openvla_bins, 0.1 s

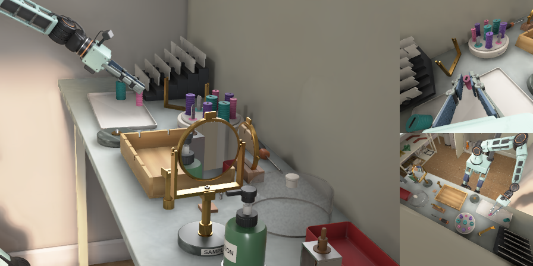R -193 -145 2052, 78 58 25, 4 34 -94, 20. Base. Camera 678, 3 -94 -35

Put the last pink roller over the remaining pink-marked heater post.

135 121 118 128 117 124 21 128 128 128
